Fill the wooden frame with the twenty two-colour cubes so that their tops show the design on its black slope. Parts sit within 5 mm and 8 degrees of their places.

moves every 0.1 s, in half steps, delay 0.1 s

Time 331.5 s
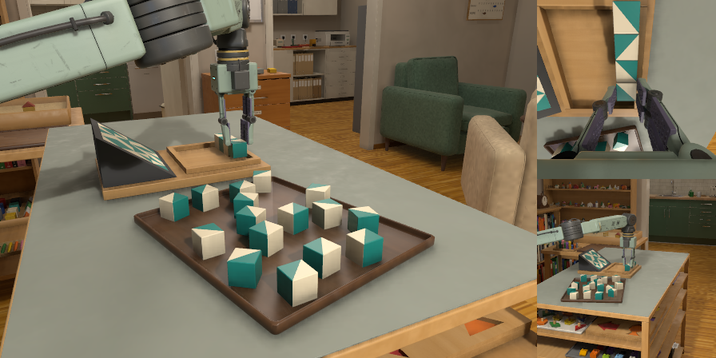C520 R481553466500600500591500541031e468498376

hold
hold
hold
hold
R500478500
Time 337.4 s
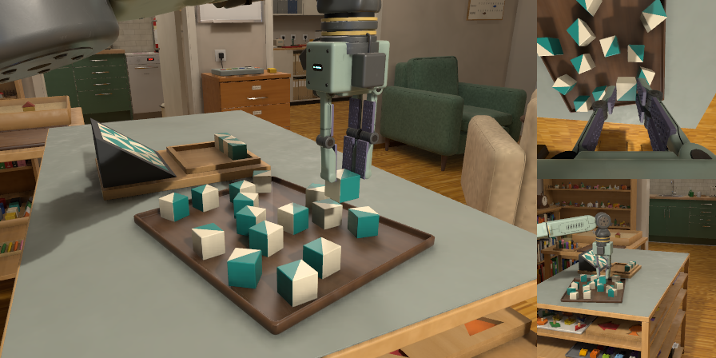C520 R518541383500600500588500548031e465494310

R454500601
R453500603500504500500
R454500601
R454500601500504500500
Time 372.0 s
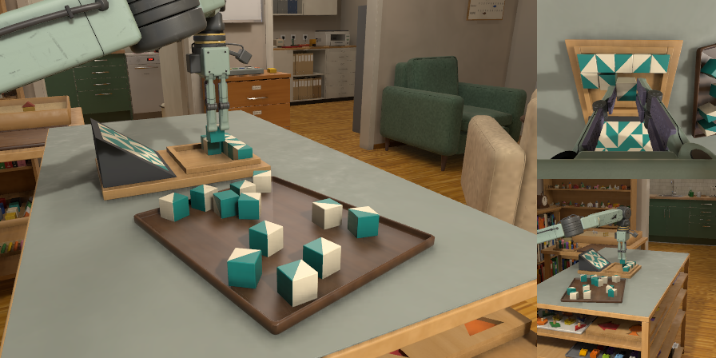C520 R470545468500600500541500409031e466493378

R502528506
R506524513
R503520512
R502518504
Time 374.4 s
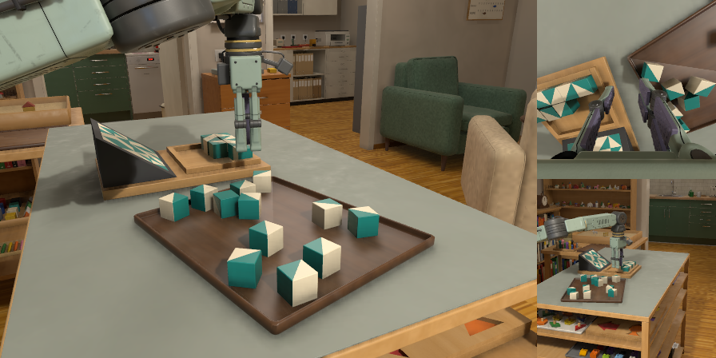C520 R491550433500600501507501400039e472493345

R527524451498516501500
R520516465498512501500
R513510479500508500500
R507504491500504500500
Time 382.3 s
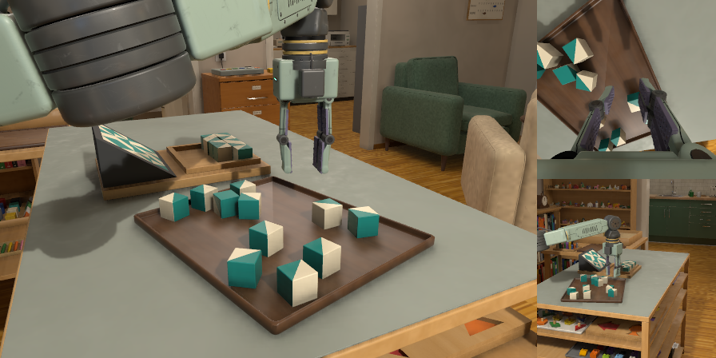C520 R514549397500600500596500527039e471504320

R528522455500464500500
R523518464500468500500
R516512476499476498500
R510508483499486498500
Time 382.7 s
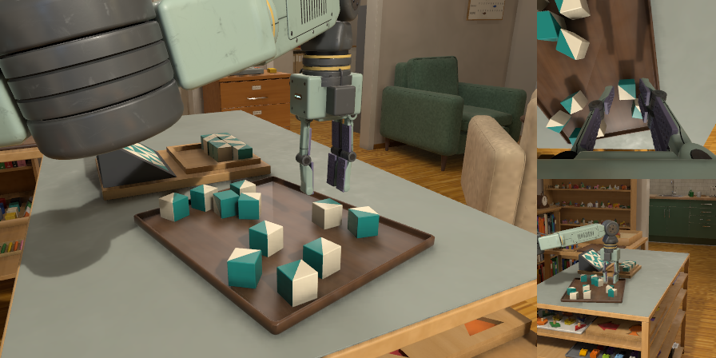C520 R518553391500600501589500546039e470507315

R505504491
R503502497500498500500
hold
hold
R500514500
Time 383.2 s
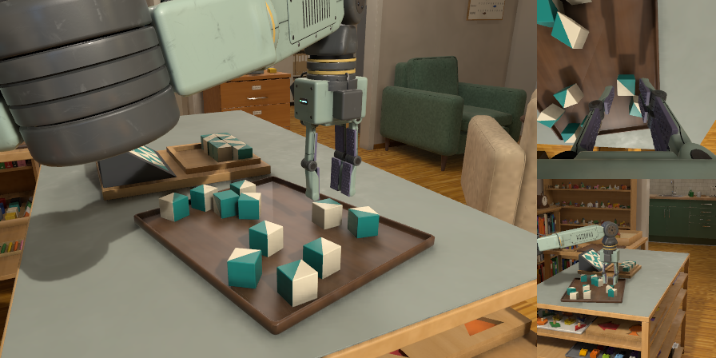C520 R519553390500600501588500547039e470507315

R500526500
R500526500
R498516501
hold
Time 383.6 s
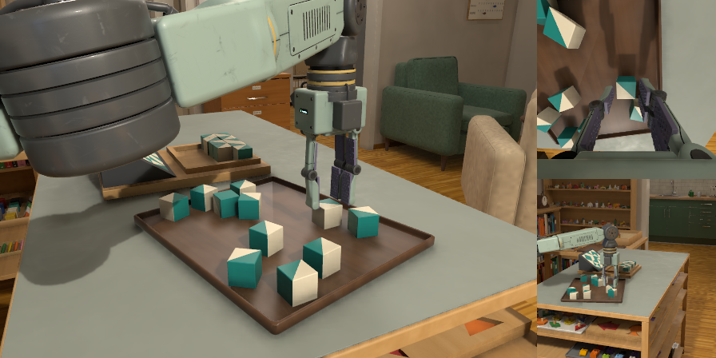C520 R519557390500600500588500547039e470509314

R500502500
hold
R501500502500500500490
hold
hold
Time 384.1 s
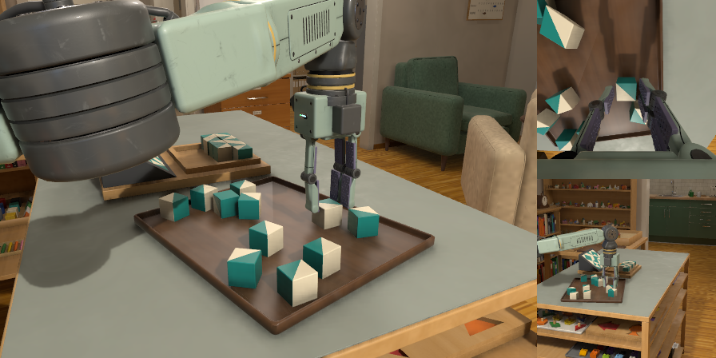C520 R519558390500600501588500547039e470509314

hold
hold
hold
hold
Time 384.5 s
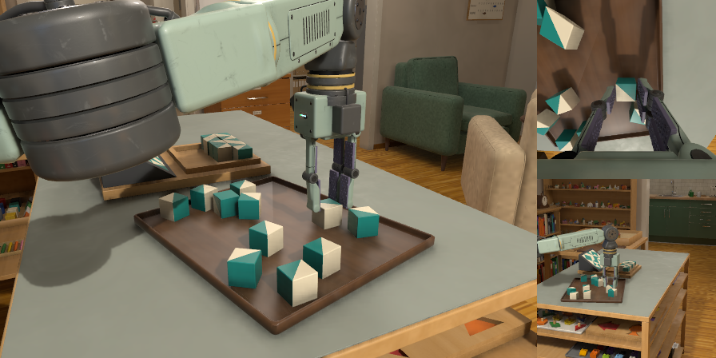C520 R519558390500600500588500547032e470509314

R500500500500500500496
hold
hold
hold
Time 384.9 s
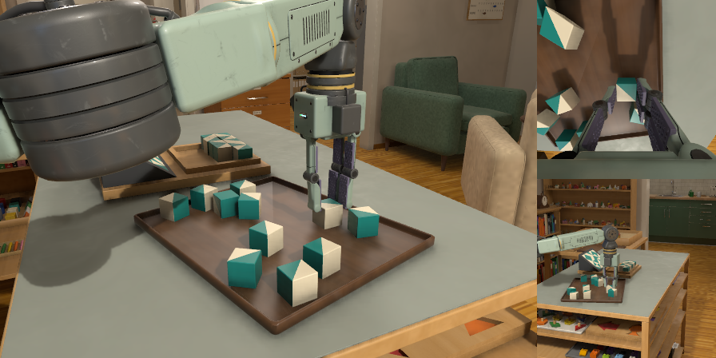C520 R519558390500600500588500547031e470509314

hold
R500484500
R500466500
R500450500
R496446502e494458507
R489448516e493446514
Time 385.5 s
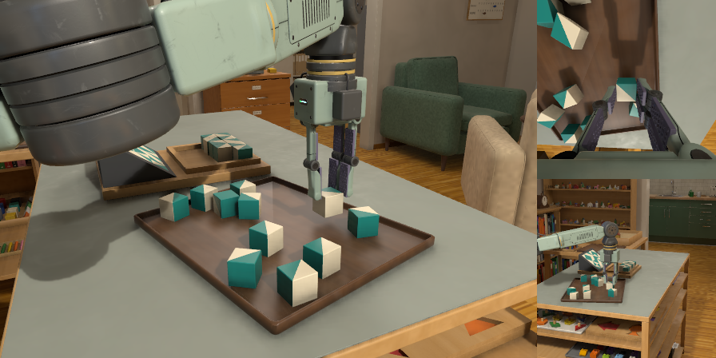C520 R518550390500600501588500547031e470504315

R478454534500502500500
R463468555
R452478571498502501500
R446490580498502501500
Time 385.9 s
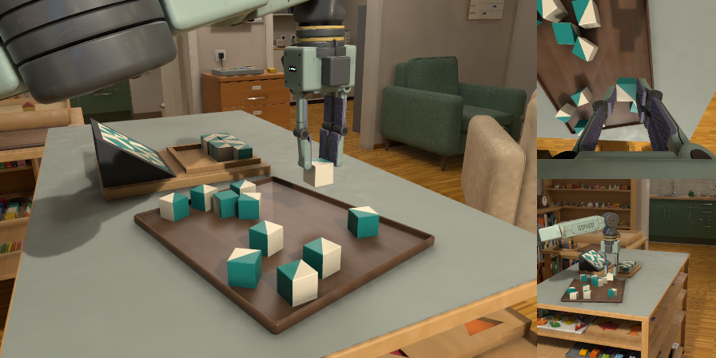C520 R513542398500600500589500547031e470497322

R443496586501504502500
R440500592
R440500592502502499500
R439500590502502499500
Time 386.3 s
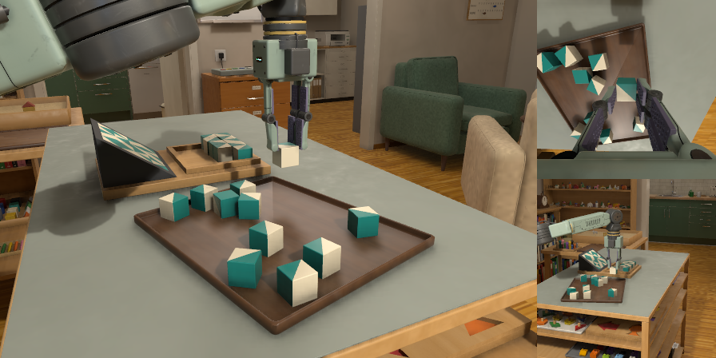C520 R501541416500600500589500545031e472495334

R441500589
R441500589501504502500
R441500589
R443500586500502500500
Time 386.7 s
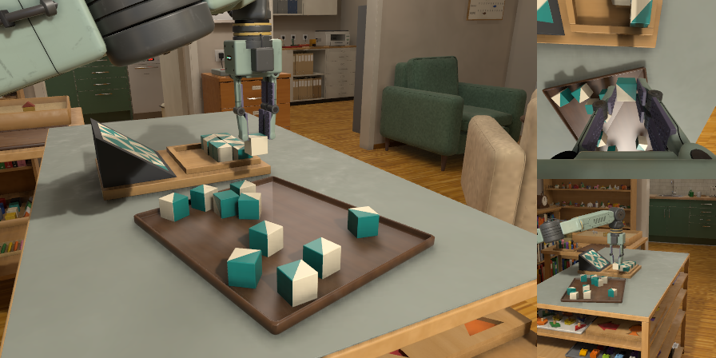C520 R487541437499600500590501543031e473494349

R448500577502502499500
R456504565502504499500
R464508553
R477510536
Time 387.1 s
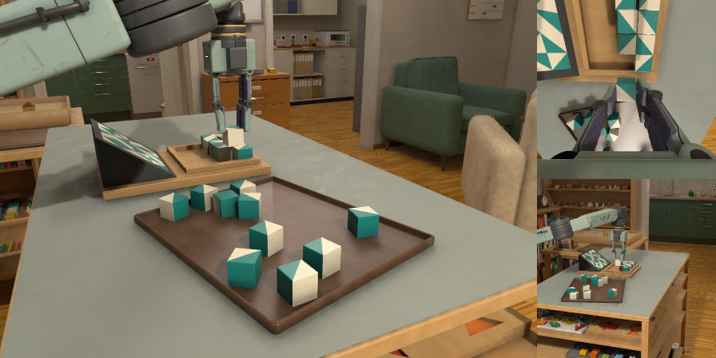C520 R479542449500600500591500541031e471493361

R485508522
R493508509
R497510503
R500508500
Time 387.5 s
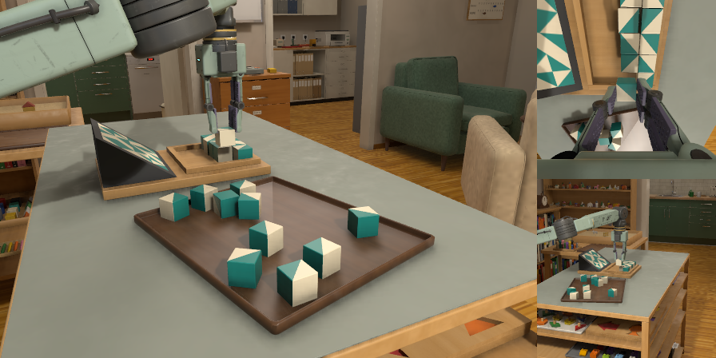C520 R476544453500600501591500541031e471494364

R502506499
hold
R500502500
hold
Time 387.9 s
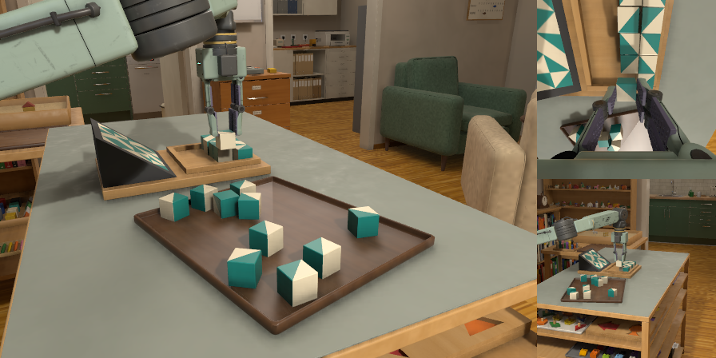C520 R476545453500600501591500541031e471495363

hold
R500510500
R501522502
R503528507
R504524514
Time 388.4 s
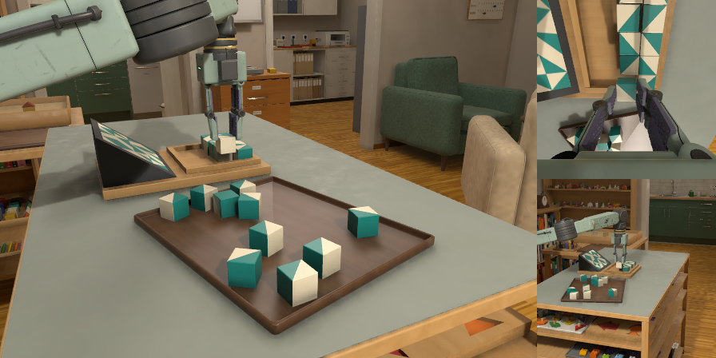C520 R476549454500600500591500541031e471496364

R504520509
R502518504
R502512499
R500508500500500500510
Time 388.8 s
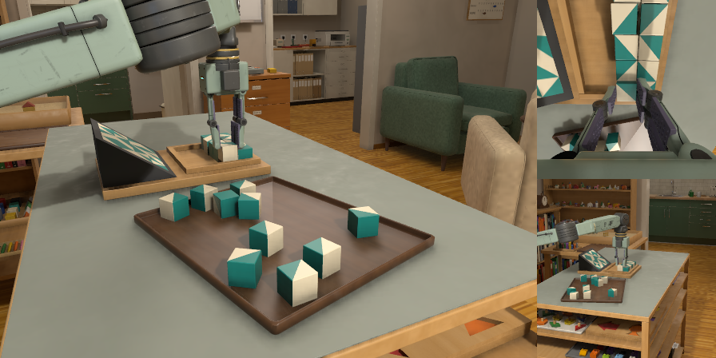C520 R477552455500600501591500541031e472498365

R500504500500500500508
hold
hold
hold
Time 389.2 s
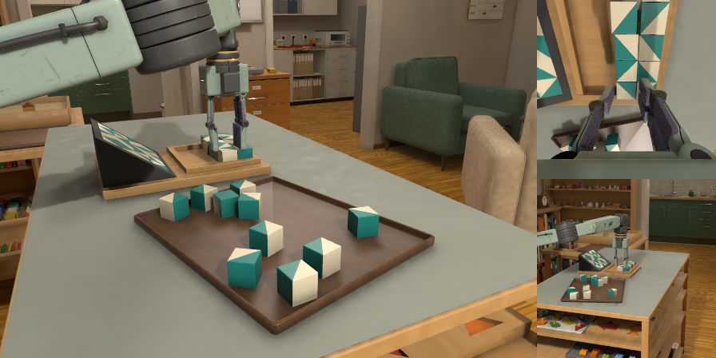C520 R477552455500600501591500541039e472498365

hold
R500484500
R499470498
R497468484500492500500
R496478465500484500500
R494486441500478500500
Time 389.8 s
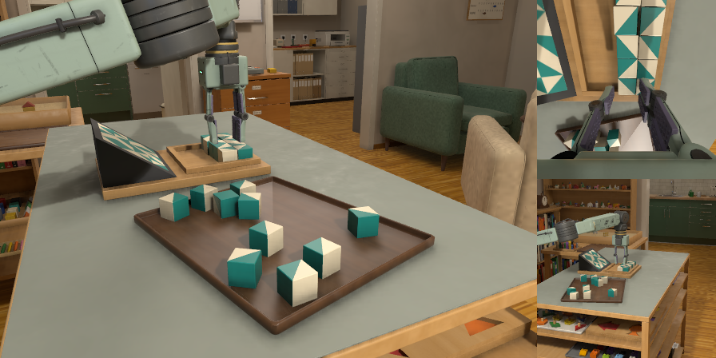C520 R476548453500600501590500544039e472496362

R491490425500476500500
R490496413498476501500
R490500406498474501500
R489504404498474501500
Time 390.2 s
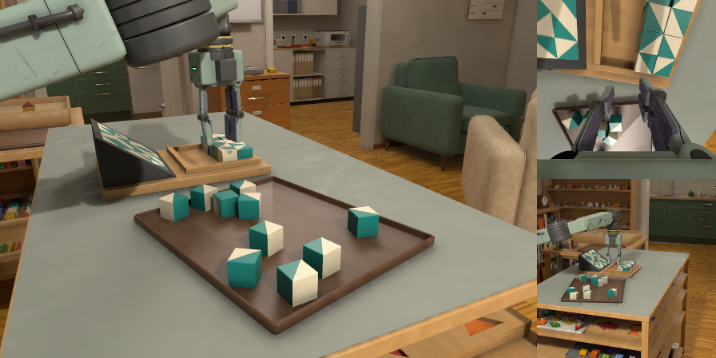C520 R475546438500600501581499558039e473495345

R490508406498474501500
R490518411498476501500
R491528419498476501500
R492528431498476501500
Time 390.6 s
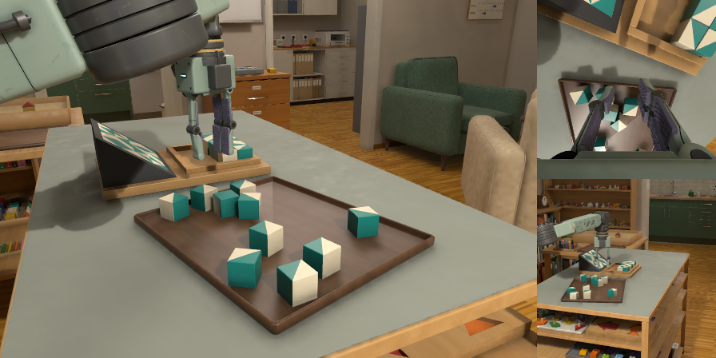C520 R472549417501600501568499574039e472498327

R494522446499478503500
R496514465499484503500
R499510477498490501500
R499506487
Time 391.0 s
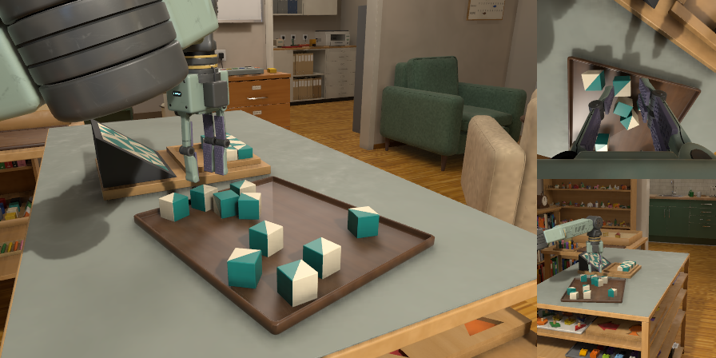C520 R471552409500600501559500581039e470502318

hold
R500500500500500500500
hold
R500502500
R500514500
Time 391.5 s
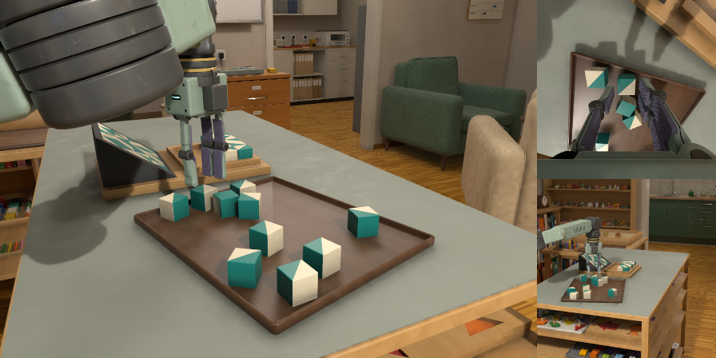C520 R471553408500600500558500582039e470502318

R500526500
R500524500
R500516500
hold
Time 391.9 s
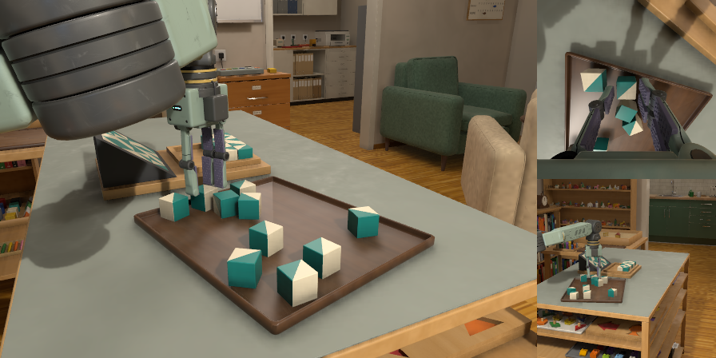C520 R471557408500600500558500582040e470504318

R500502500
hold
R500500500500500500490
hold
hold
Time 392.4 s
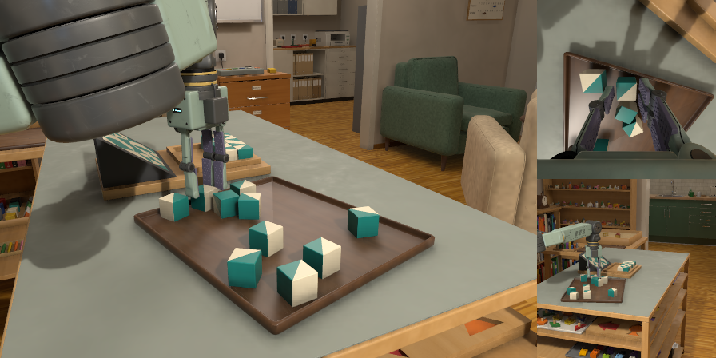C520 R471558408500600500558500582032e470504318

hold
R500500500500500500496
hold
hold
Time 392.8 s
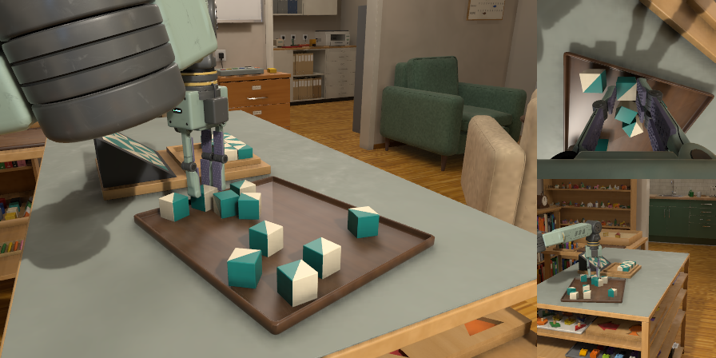C520 R471558408500600500558500582031e470504318

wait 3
R500484500
R500466500
R500450500
R499446503500498500500
R495450519500488500500
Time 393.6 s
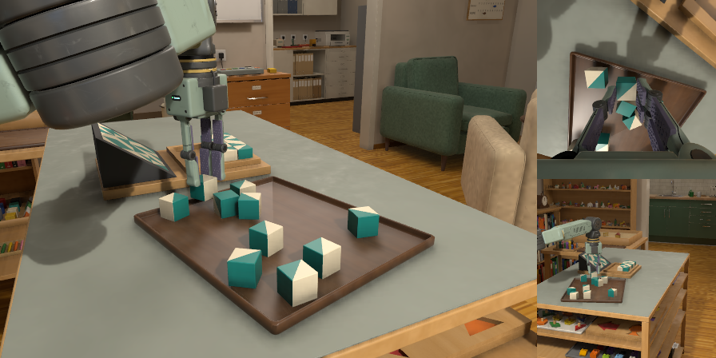C520 R471550408500600500558500582031e470500318

R492456541500478500500
R486468563500470500500
R483478581500464500500
R479490592500464500500
